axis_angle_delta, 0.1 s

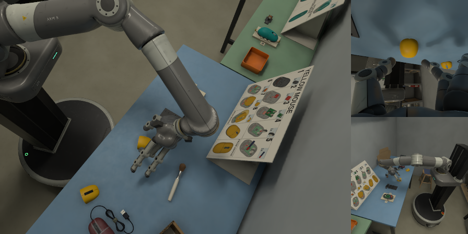R 555 -89 59, -63 -10 -77, 10 -99 4, 67, tips 0 -49 176, 30 125 157, 0 42 178, -30 124 158. Camera 660 -359 861, -2 44 -90, 97 22 9

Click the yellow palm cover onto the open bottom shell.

position: -0.1 0.0 -0.1; rotation: -0.67 -0.60 0.44 0.1; gripper: 6.8; thumb: 0.0 0.2 0.0; index: 0.0 0.0 0.0; middle: 0.0 0.3 0.0; ring: 0.0 0.2 -0.2
